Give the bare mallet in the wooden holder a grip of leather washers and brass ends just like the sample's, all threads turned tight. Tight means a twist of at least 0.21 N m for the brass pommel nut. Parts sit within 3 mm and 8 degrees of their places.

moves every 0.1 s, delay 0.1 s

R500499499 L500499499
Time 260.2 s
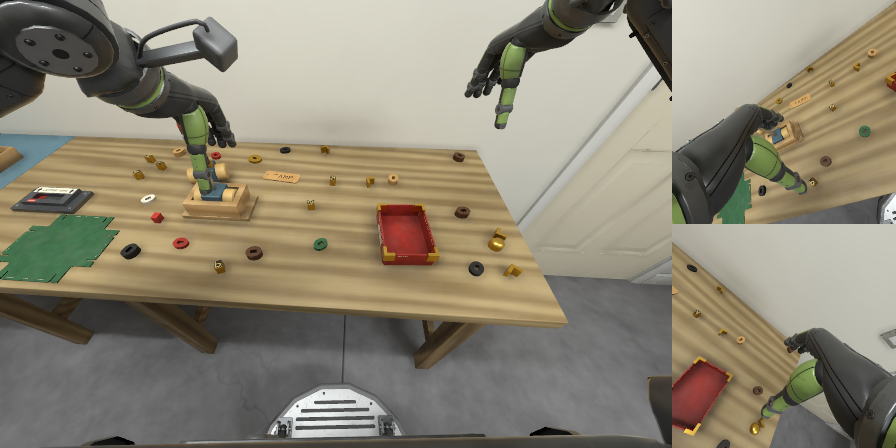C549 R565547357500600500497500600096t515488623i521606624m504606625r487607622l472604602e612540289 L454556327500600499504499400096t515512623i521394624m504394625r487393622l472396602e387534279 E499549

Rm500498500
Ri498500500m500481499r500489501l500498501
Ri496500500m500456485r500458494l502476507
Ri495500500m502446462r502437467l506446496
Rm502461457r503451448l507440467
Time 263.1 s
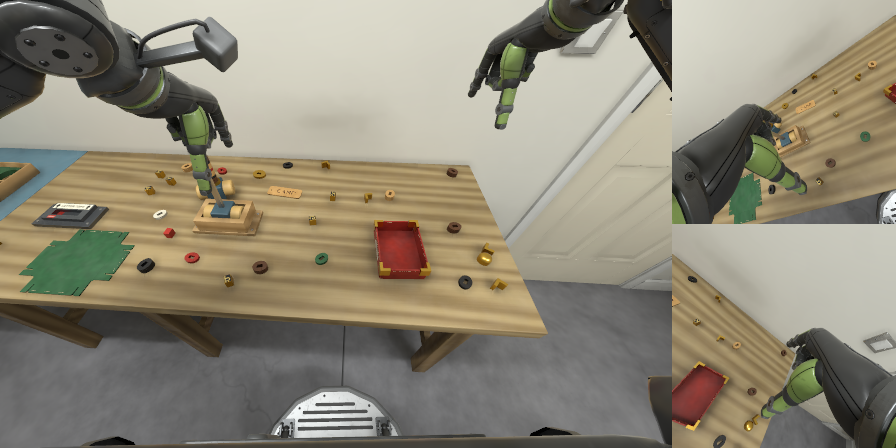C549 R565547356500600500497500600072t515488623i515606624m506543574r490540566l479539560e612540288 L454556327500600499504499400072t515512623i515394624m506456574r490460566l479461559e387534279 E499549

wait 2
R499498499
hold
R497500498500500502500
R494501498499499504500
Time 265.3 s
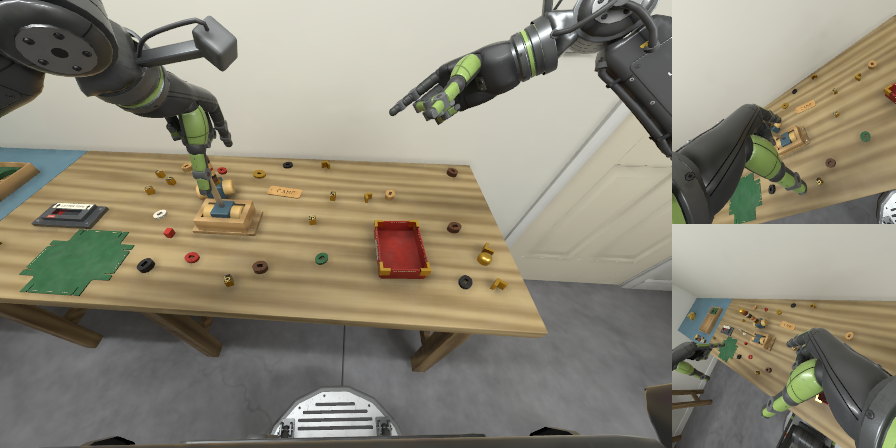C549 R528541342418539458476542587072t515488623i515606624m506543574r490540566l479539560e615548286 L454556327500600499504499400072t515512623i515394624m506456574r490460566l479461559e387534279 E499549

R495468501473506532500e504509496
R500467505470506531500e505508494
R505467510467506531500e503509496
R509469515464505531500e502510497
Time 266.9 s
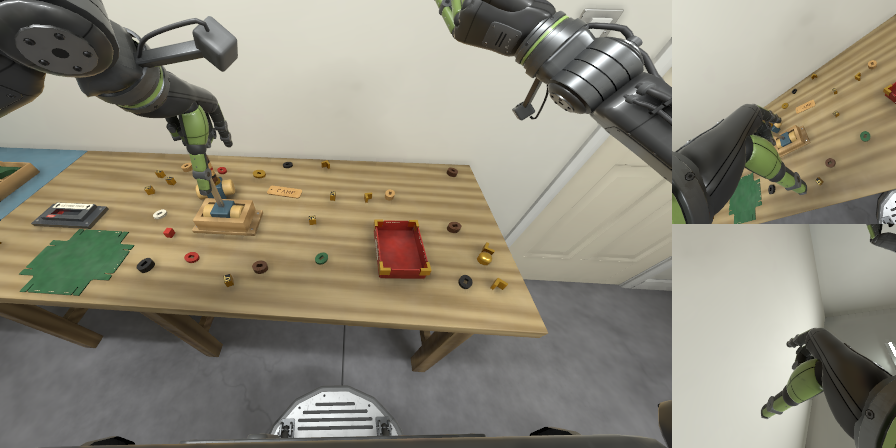C549 R553511377500455589401511506072t515488623i515606624m506543574r490540566l479539560e622553278 L454556327500600499504499400072t515512623i515394624m506456574r490460566l479461559e387534279 E499549

R511536490466508512500e505496493
R509538484466508511500e504498494
R509539480464508512500e503498496
R510537479463510515500
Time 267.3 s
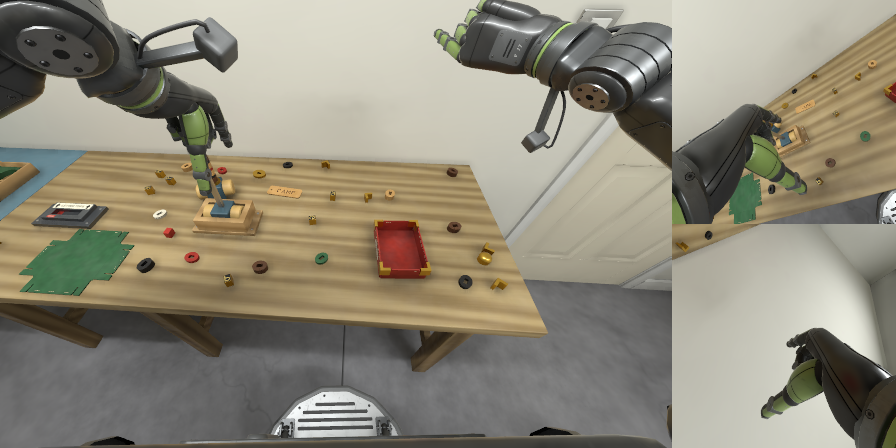C549 R559529374515507599401497516072t515488623i515606624m506543574r490540566l479539560e624552274 L454556327500600499504499400072t515512623i515394624m506456574r490460566l479461559e387534279 E499549

R511533481463513520500
R512524485464516525500
R510515491468518527500
R508508494472519527500
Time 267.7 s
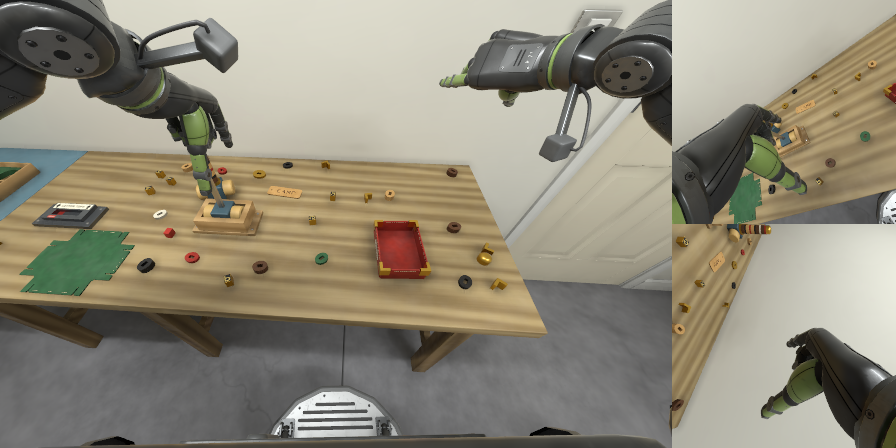C549 R564546365521563575409483539072t515488623i515606624m506543574r490540566l479539560e624550274 L454556327500600499504499400072t515512623i515394624m506456574r490460566l479461559e387534279 E499549

R506503496475518525500
R504500496478517523500
R503499496479517522500
R501498495480516520500
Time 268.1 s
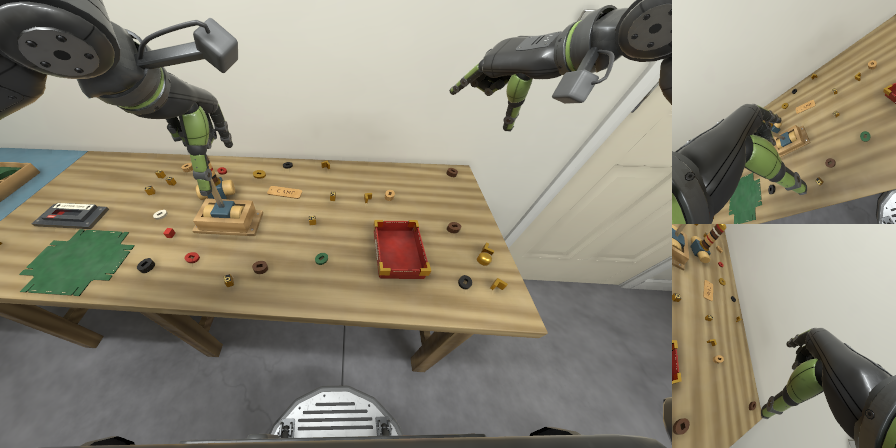C549 R566550362506592540433474570072t515488623i515606624m506543574r490540566l479539560e622549277 L454556327500600499504499400072t515512623i515394624m506456574r490460566l479461559e387534279 E499549

R500497495482514518500
R500496496484513516500
R500496496485512514500
R499496495486511512500
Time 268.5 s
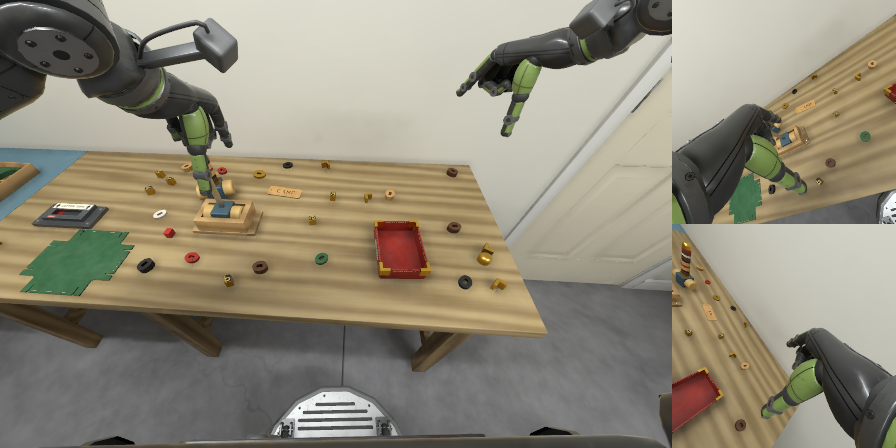C549 R566550360484598513458481589072t515488623i515606624m506543574r490540566l479539560e620548280 L454556327500600499504499400072t515512623i515394624m506456574r490460566l479461559e387534279 E499549

R499495496488509510500
R499495496490507509500
R499496496492506507500
R499497497493505506500
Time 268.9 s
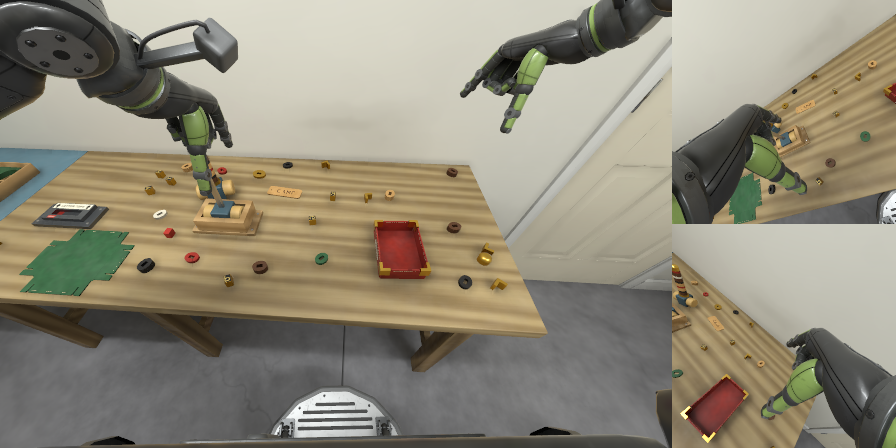C549 R565548358469595498473493596072t515488623i515606624m506543574r490540566l479539560e619547282 L454556327500600499504499400072t515512623i515394624m506456574r490460566l479461559e387534279 E499549

R499498498495504504500
R499498498497503502500
R500498498498501501500
hold
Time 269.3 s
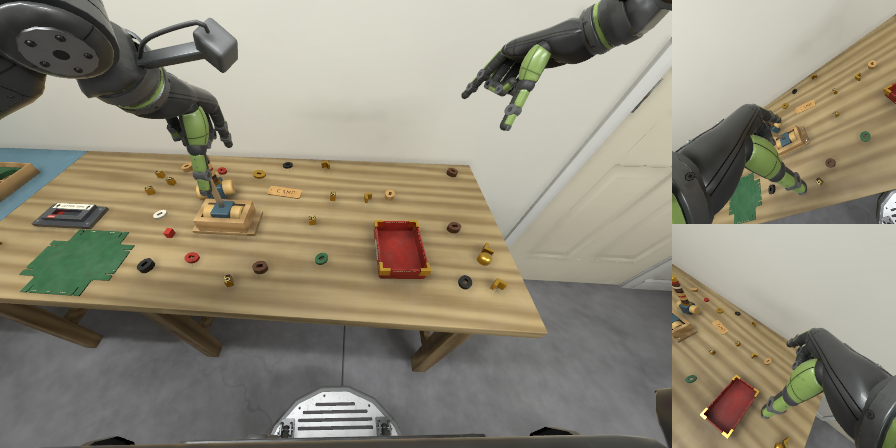C549 R565547357462592492479500598072t515488623i515606624m506543574r490540566l479539560e619547282 L454556327500600499504499400072t515512623i515394624m506456574r490460566l479461559e387534279 E499549

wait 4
R499498498
hold
hold
hold
B501501503
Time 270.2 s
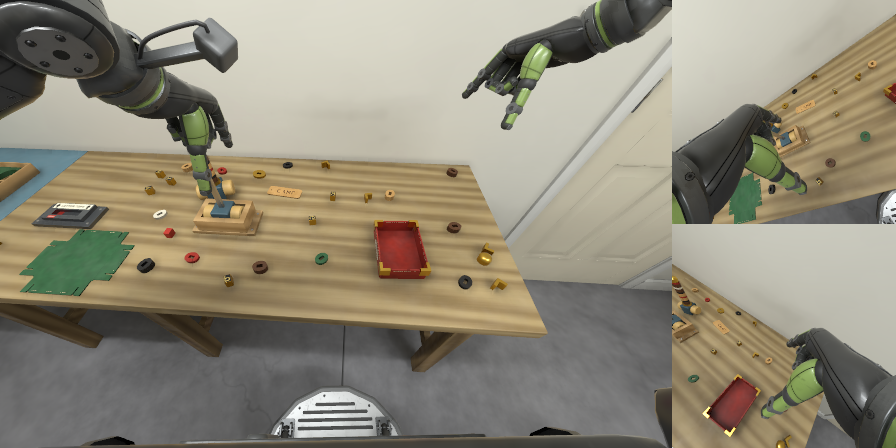C549 R565547356462592491479500598072t515488623i515606624m506543574r490540566l479539560e618547282 L454556327500600499504499400072t515512623i515394624m506456574r490460566l479461559e387534279 E499549

B504505512
B509510526
B513516540
B517522552
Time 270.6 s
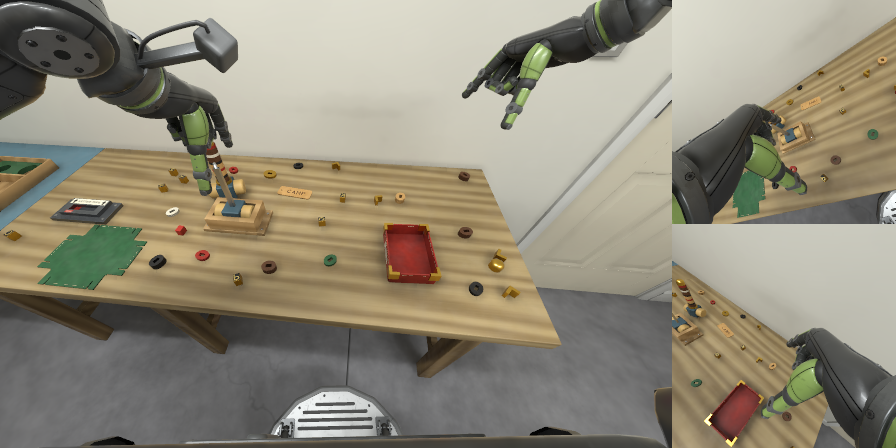C549 R565547357461592492479500598072t515488623i515606624m506543574r490540566l479539560e619547281 L454556327500600500504500400072t515512623i515394624m506456574r490460566l479461559e387534281 E499549

B520526561
B522528568
B523530571
B523530572
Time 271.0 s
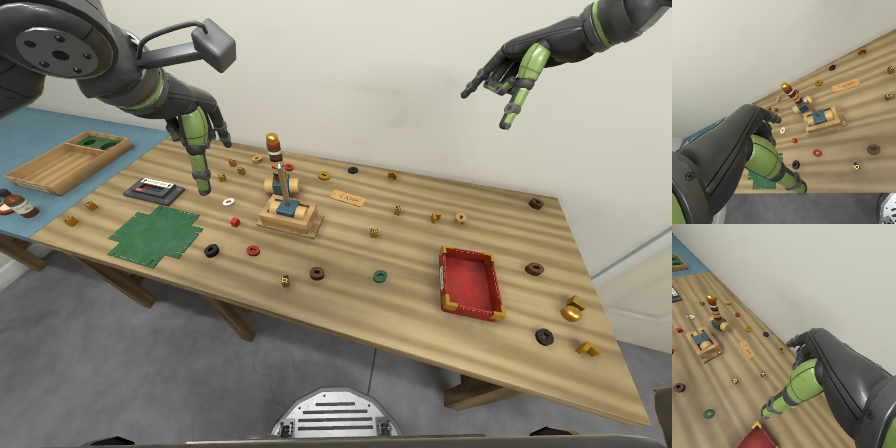C549 R565547357462592491479501598072t515488623i515606624m506543574r490540566l479539560e621546278 L454556327500600499504499400072t515512623i515394624m506456574r490460566l479461559e389534280 E499549

B522529570
B520527565
B518523556
B515519545
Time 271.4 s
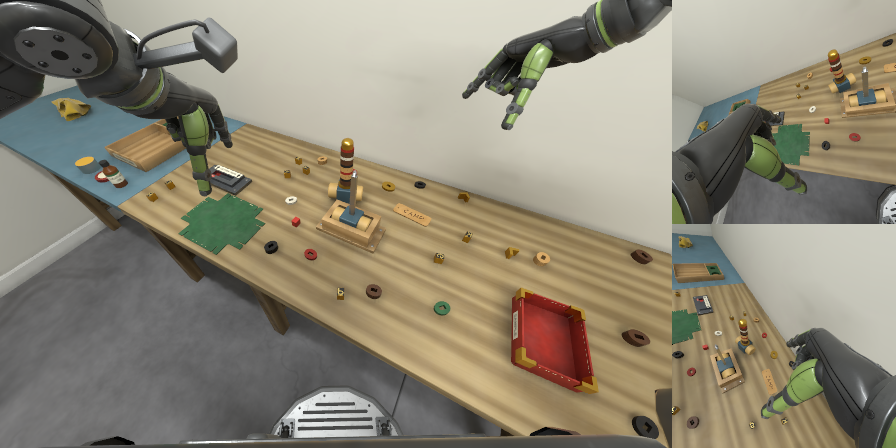C549 R565547356462592491479501598072t515488623i515606624m506543574r490540566l479539560e621546278 L454556326501600499504499400072t515512623i515394624m506456574r490460566l479461559e389534280 E499549

B511513533
B506507519
hold
hold
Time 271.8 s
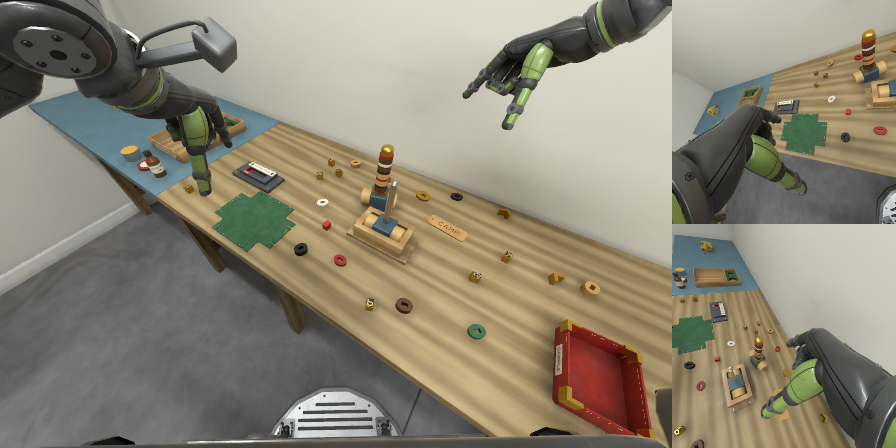C549 R565547356462592491479501598072t515488623i515606624m506543574r490540566l479539560e620546281 L455556326501600499504499400072t515512623i515394624m506456574r490460566l479461559e388534278 E499549

hold
hold
hold
hold
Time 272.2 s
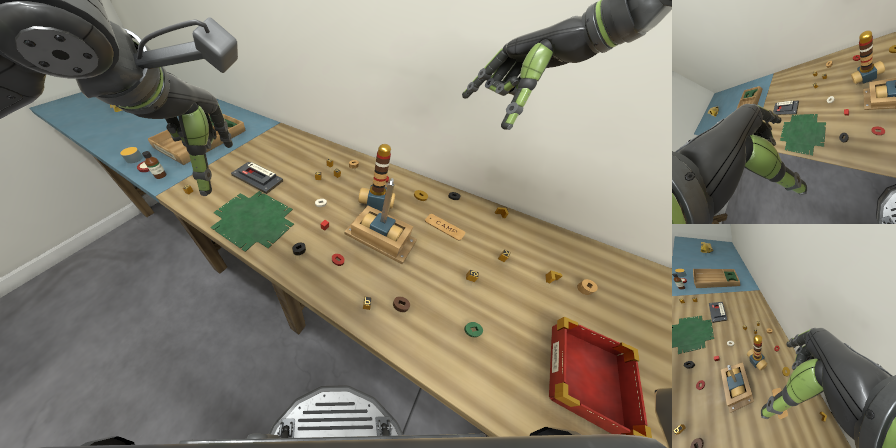C549 R565547357462592492479500598072t515488623i515606624m506543574r490540566l479539560e618547283 L454556327500600499504499400072t515512623i515394624m506456574r490460566l479461559e386534279 E499549

hold
hold
hold
hold
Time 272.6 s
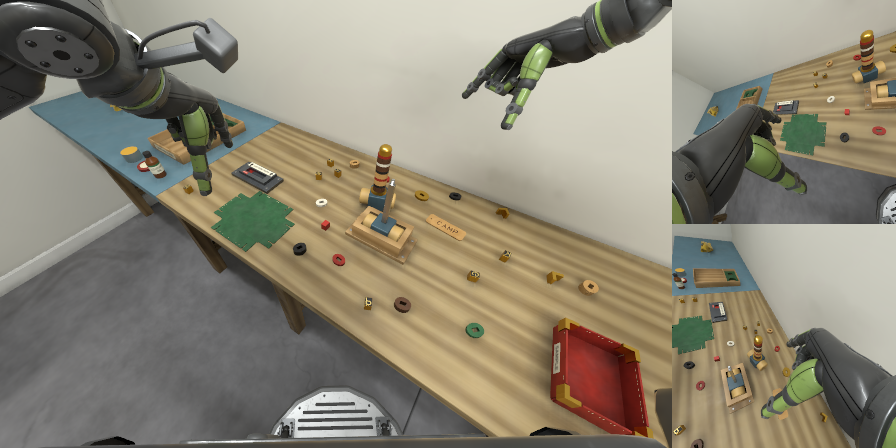C549 R565547356462592491479500598072t515488623i515606624m506543574r490540566l479539560e618547282 L454556327500600499504499400072t515512623i515394624m506456574r490460566l479461559e387534279 E499549

E495500
E475498
E443495
E409492
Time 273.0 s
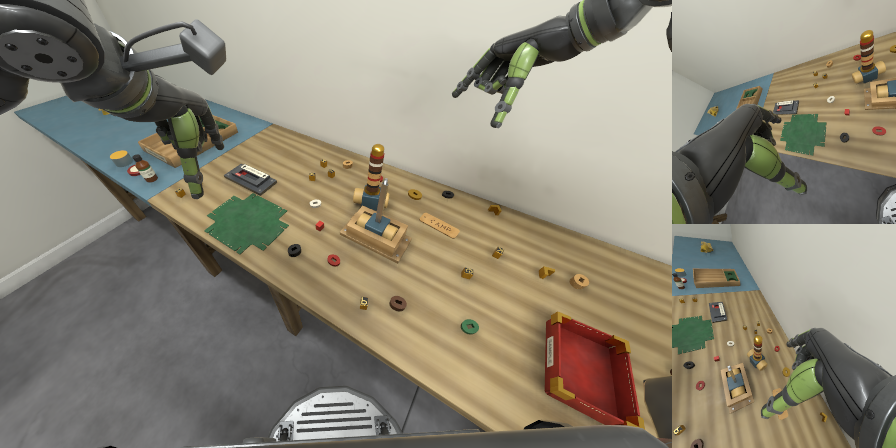C549 R558547360462592489474500597072t515488623i515606624m506543574r490540566l479539560e615547289 L449556324500600499509499400072t515512623i515394624m506456574r490460566l479461559e384534272 E496549

E385490
E375490
E382491
E405492
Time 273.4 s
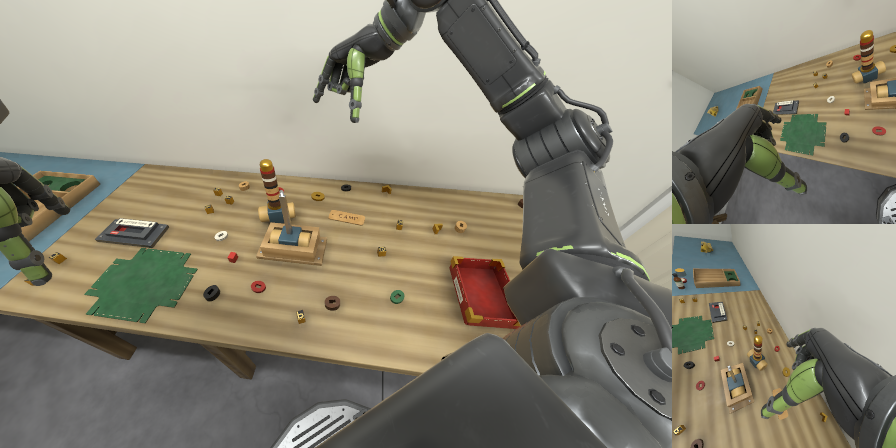C546 R490548370472592473432500573072t515488623i515606624m506543574r490540566l479539560e574548334 L410557288501600500555499416072t515512623i515394624m506456574r490460566l479461559e376535212 E468546

E440495
hold
hold
hold
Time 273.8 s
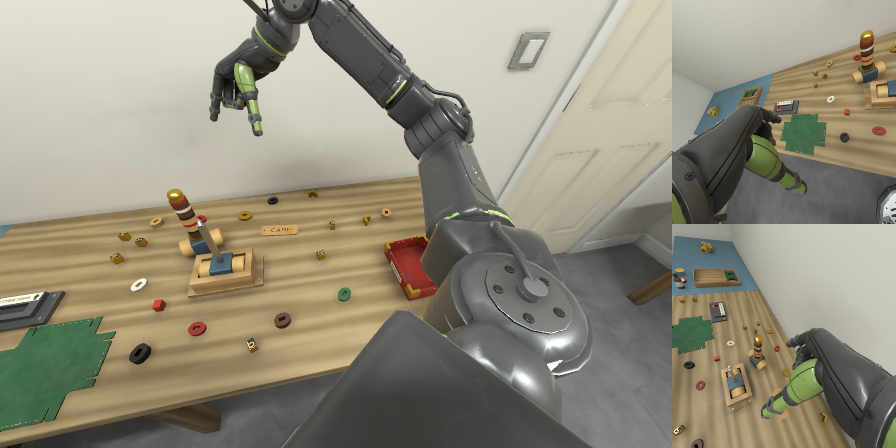C545 R452549362480592467415500553072t515488623i515606624m506543574r490540566l479539560e543548349 L397557261501600500575499434072t515512623i515394624m506456574r490460566l479461559e385535179 E453545

hold
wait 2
R496509503500503500500t500504501i500496501
R492521508500507500500t500512502i500489502
R489530512500511500500t500512501i500486501
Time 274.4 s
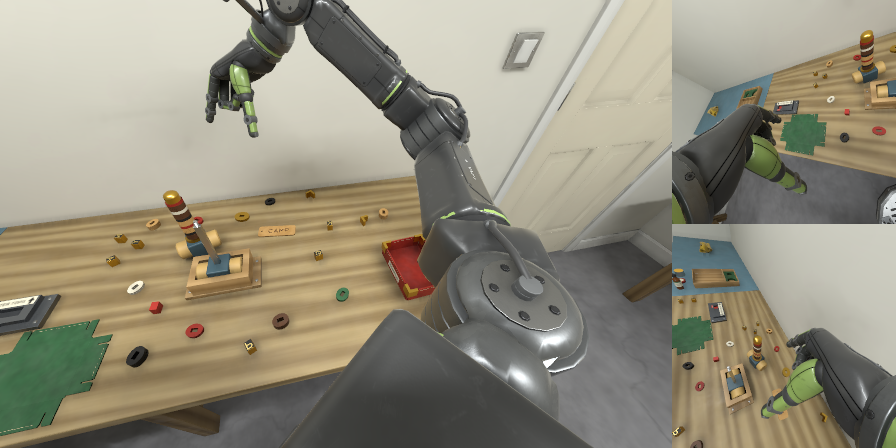C545 R451550362479592467416500554070t515489623i515604624m506543574r490540566l479539560e542549349 L397557260501600500575499434072t515512623i515394624m506456574r490460566l479461559e385535179 E452545

R487535514500514500500t500511499i500487495
R486538515500516500500t500509493i500489489
R485539515501517500500t500511486i501489483
R485540515501518500500t501511484i500497492
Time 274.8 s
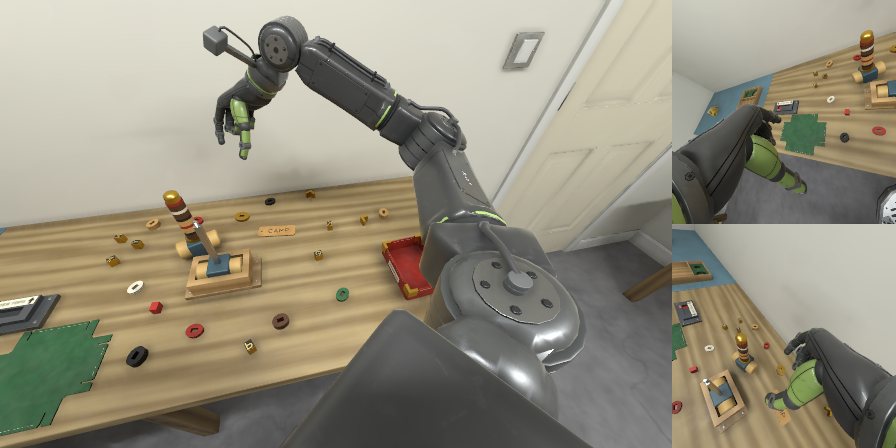C545 R445566369474592471428501569044t515505623i515585620m506543574r490540566l479539560e542554349 L397558260501600500575499434072t515512623i515394624m506456574r490460566l479461559e385535178 E452545

R486541515501518500500t500505491i500497494
R486541514501517501500t499502498i499499500l500501499e491511500
R486540514500517501500t499504500i500495498m500500499r500501499l500501498
R487541515500517500500t500502499i500499499m501500500r500501500l500500499
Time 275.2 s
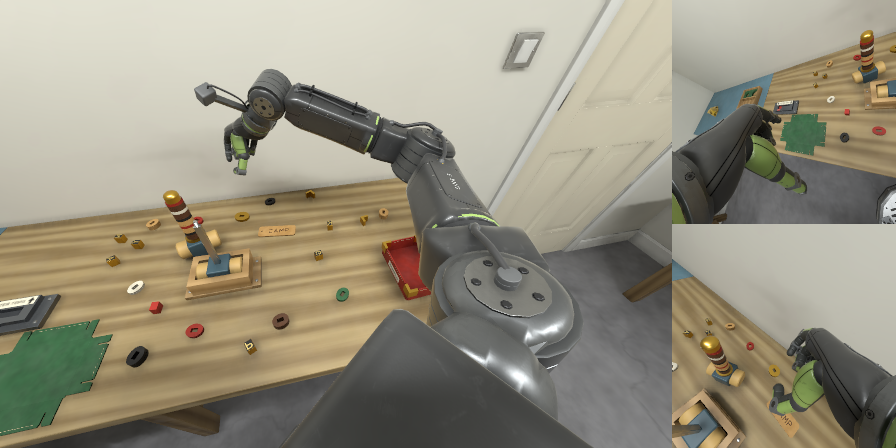C545 R438584376467592480449500586031t516515609i516579609m506543574r490540566l479539560e539560349 L397558260501600500575499434072t515512623i515394624m506456574r490460566l479461559e385535178 E452545

R486542514501517500500t501505499i501496499m500500498r500500499l501500499
R487541513501518500500t501508497i501493497m500500497r500500497l501500497
R488541513500518500500t500498499i500502499m500500501r500500501l500500501
R488541512500517500500
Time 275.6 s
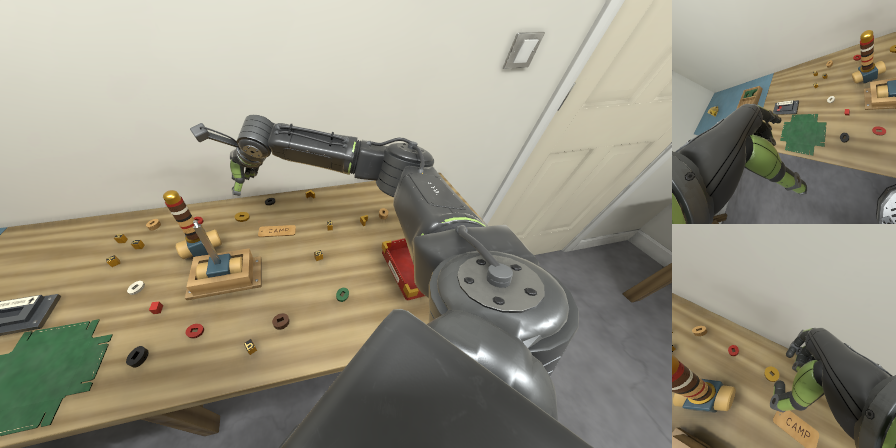C545 R431603383462592489473500596023t516521608i517573608m506544572r490540564l479539558e531567348 L397558260501600500575499434072t515512623i515394624m506456574r490460566l479461559e385535178 E452545

R489541511501517500500l500500502
R491538509501515500500e475514493
R494533507501513500500
R496525504501509500500
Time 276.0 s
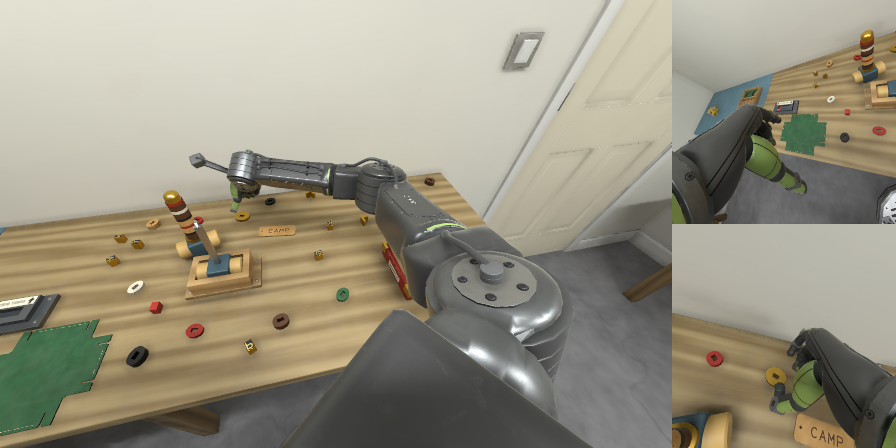C545 R426621389461592498497500600030t516516607i516578607m507543574r490540566l479539559e521575345 L397558260501600500575499434072t515512623i515394624m506456574r490460566l479461559e385535178 E452545

R498519502500506500500
R499511501
R500506500500501500500
R501502500
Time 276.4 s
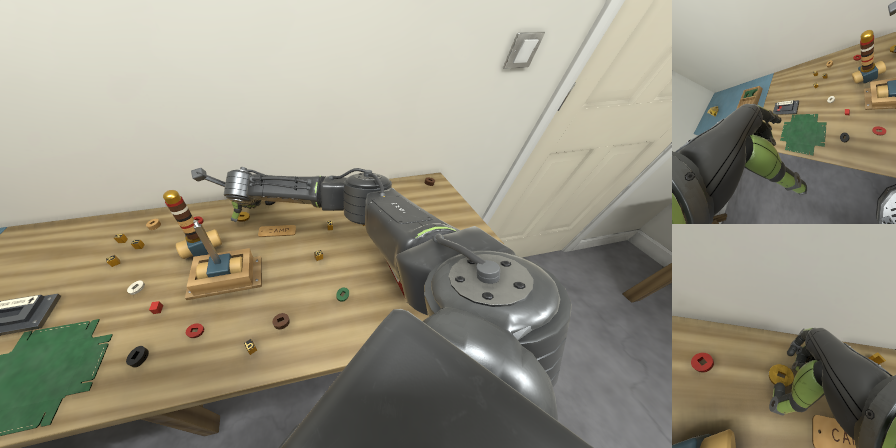C545 R425630390461592503507500600030t516516607i516578607m507543574r490540566l479539559e516579343 L397557260501600500575499434072t515512623i515394624m506456574r490460566l479461559e385535178 E452545

hold
hold
R500501499
R501505499
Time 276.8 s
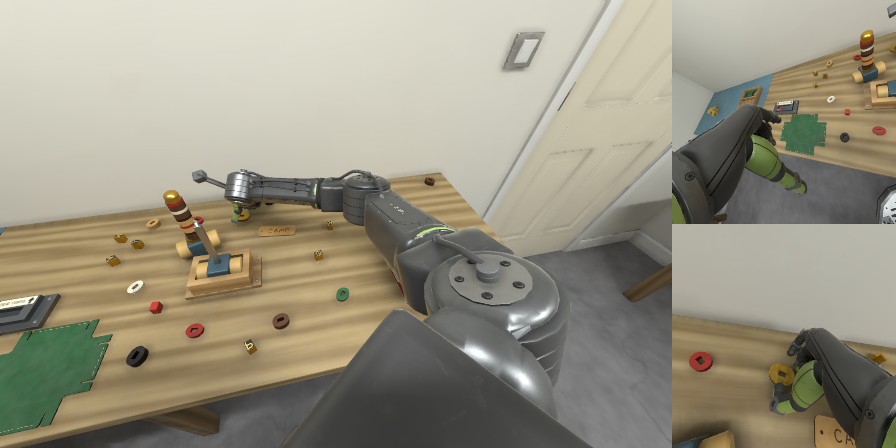C545 R425631391461592503507500600030t516516607i516578607m507543574r490540566l479539559e515579343 L397557260501600500575499434072t515512623i515394624m506456574r490460566l479461559e385535178 E452545

R501509499
R501510499
R501510499
R501508499
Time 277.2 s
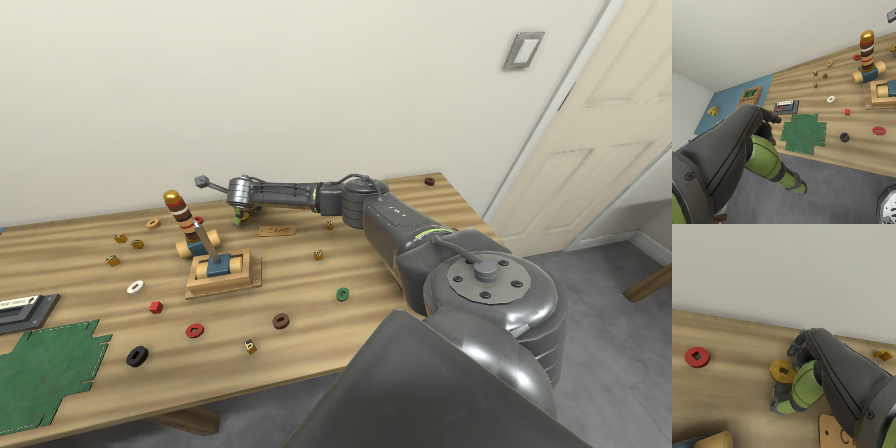C545 R425636390461592503507500600030t516516607i516578607m507543574r490540566l479539559e515581342 L397557260501600500575499434072t515512623i515394624m506456574r490460566l479461559e385535178 E452545

R501505499
R501503500
hold
hold
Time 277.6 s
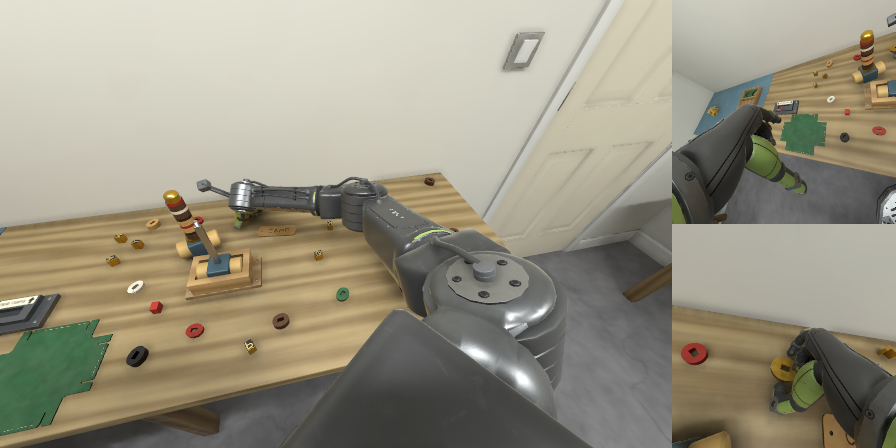C545 R425638391461592503507500600030t516516607i516578607m507543574r490540566l479539559e515582341 L397557260501600500575499434072t515512623i515394624m506456574r490460566l479461559e385535179 E452545

hold
Rt500503499i500495500
Rt500504499
Rt501506499i501495500
R500499499i500495500
